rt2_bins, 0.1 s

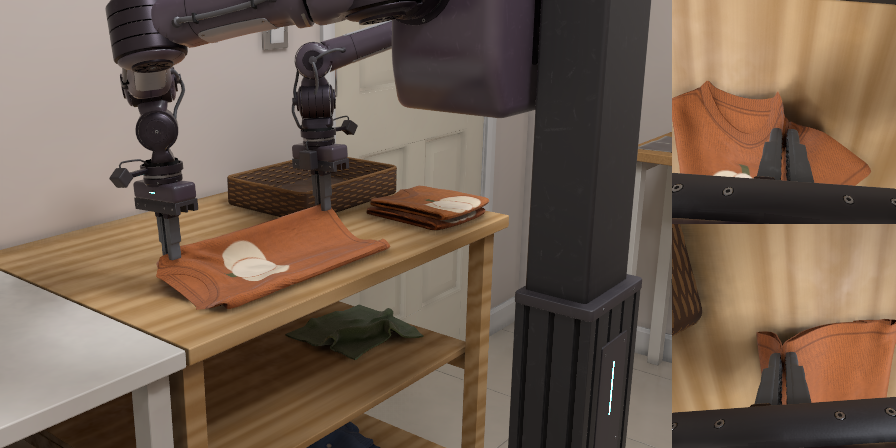R 524 -171 888, -7 0 -100, -100 -1 7, 4. L 523 212 886, -7 0 -100, 100 0 -7, 4. Base. Camera -588 1053 1341, 63 -72 -29, -75 -66 -1

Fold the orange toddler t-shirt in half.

0 127 128 134 128 130 128 241 127 128 134 128 130 128 241 128 128 128
